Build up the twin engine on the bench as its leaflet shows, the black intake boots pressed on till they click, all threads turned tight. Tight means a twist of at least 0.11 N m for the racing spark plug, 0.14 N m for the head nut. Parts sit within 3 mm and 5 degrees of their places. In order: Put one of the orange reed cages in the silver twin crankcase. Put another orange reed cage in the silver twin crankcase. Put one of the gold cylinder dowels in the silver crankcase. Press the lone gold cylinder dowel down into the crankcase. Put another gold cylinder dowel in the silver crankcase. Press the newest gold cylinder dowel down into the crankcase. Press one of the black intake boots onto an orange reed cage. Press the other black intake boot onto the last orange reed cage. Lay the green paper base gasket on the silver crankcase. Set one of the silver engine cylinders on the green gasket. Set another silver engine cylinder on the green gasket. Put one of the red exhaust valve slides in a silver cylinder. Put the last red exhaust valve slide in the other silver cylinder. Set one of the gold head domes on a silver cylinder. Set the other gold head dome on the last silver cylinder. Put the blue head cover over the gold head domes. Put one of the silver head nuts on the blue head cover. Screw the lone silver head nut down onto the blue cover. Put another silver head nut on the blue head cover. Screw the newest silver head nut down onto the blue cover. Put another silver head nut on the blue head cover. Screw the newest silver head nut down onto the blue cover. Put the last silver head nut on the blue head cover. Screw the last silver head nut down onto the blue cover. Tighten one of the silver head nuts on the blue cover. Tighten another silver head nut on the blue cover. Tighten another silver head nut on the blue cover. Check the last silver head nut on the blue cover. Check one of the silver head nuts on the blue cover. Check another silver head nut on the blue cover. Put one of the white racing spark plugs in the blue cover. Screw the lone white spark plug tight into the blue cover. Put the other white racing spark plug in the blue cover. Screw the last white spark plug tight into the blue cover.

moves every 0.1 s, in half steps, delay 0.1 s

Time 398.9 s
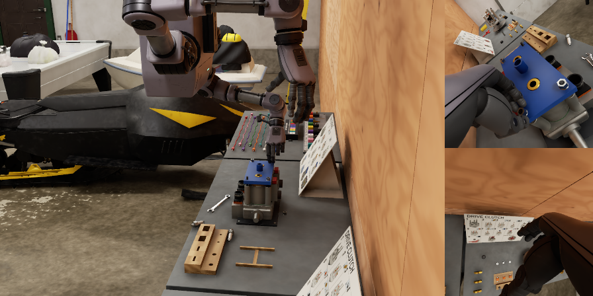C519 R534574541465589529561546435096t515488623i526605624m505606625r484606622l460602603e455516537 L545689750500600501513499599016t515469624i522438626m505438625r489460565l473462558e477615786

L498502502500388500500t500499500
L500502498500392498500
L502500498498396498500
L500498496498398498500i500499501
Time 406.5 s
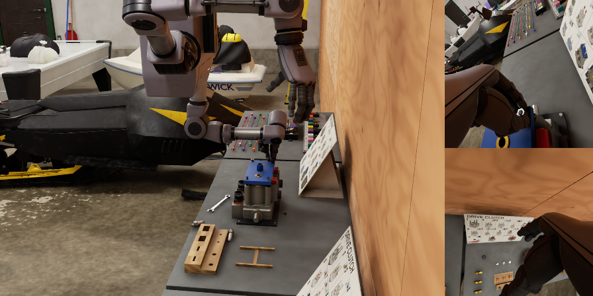C519 R534574541465589530561546435096t515488623i526605624m505606625r484606622l460602603e455516537 L545689750499600500504500400008t516466624i521442625m505443624r489460565l473462558e465642724

L498502500500614498500t500490498i499506498r500500497
L498500502500616498500t500490497i499506498m500504499r500500497l500500498
L498500502500614498500t500488496m500504498l500500498
L498500502500616498500i500506498r500500497l500500498
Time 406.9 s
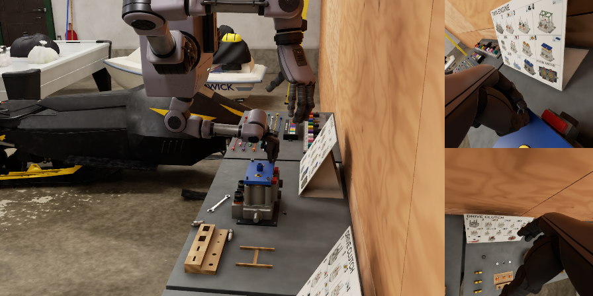C519 R534574541465589530561546435096t515488623i526605624m505606625r484606622l460602603e455516537 L545689750499600500437499422006t516465624i521444625m505444624r489460561l473462556e450637732

L498500502500614498500t499488496r500499497l500500498
L498500502500618498500
L498500502500616500500m500504498r500499498l500499498
L500500502500612500500
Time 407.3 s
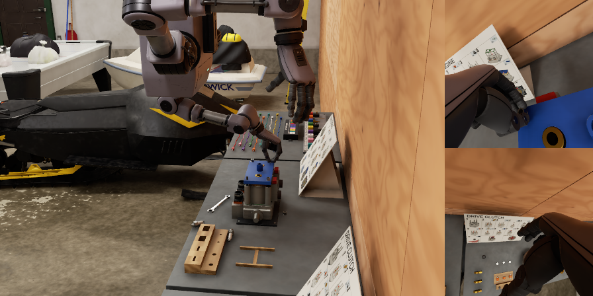C519 R534574541465589530561546435096t515488623i526605624m505606625r484606622l460602603e455516537 L545689750500600501400500495005t516464624i521443625m505444624r488459558l473462554e442625759

L500500502498608500500t498489496i499507497r500499498l500499498
L498502502498604500500
L500502502500602502500
L500502502500602502500m500503499l500499499
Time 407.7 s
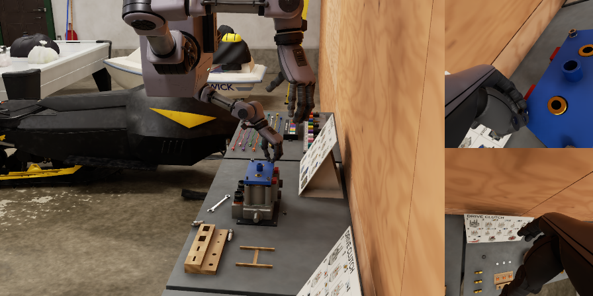C519 R534574541465589530561546435096t515488623i526605624m505606625r484606622l460602603e455516537 L545689750500600501426500567005t515464624i521443625m505445623r488458556l473461552e455609787

L500502502498602502500i500506498
L500500502498608500500t500495499i500503500m500501500
L500500500498614500500t501500500i500500501m500500499l500501501
L500500500498590500500t500501500i500499500m500499500
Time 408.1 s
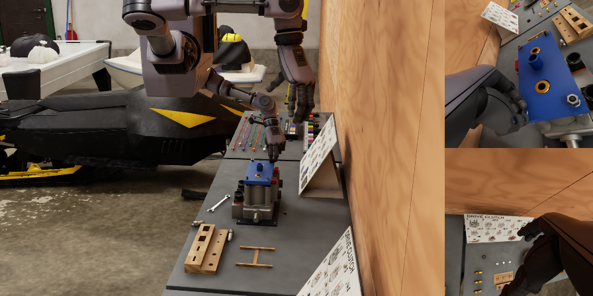C519 R534574541465589530561546435096t515488623i526605624m505606625r484606622l460602603e455516537 L545689750501600501492500600006t515464624i521442625m505445624r488458556l472460551e472607792

L500502500500552502500
L500502500500522502500t499500499i500499499m500498500
L500502500t499501500i500499500
Li500498500m500499500
